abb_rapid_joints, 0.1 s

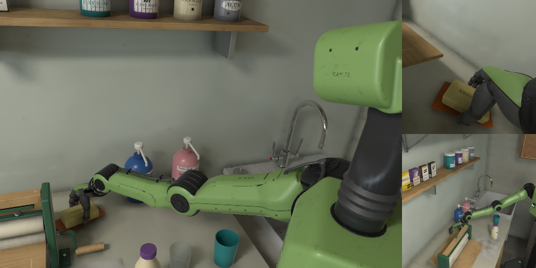R joints 58 8 22 -39 25, 768 -256 33, 13 17 -98, 89 -44 4, 78, tips 15 0 124, 21 93 125, 4 93 126, -13 94 122. Torso joints 763. Camera 133 399 800, 31 -83 -46, -92 -39 10
MoveAbsJ [58.3,8.0,21.5,-39.3,25.0], vmax, fine, tool0;
g_MoveTo 77.9;
Set_thumb [15.1,0.1,124.2];
Set_index [20.8,92.8,125.4];
Set_middle [3.9,93.1,125.5];
Set_ring [-12.5,93.6,121.8];
Set_torso [762.6];

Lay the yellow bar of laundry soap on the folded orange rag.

MoveAbsJ [57.8,8.0,22.9,-40.2,25.0], vmax, fine, tool0;
g_MoveTo 77.6;
Set_thumb [15.1,0.4,124.2];
Set_index [20.7,93.5,125.4];
Set_middle [3.9,93.0,125.5];
Set_ring [-12.5,93.8,121.8];
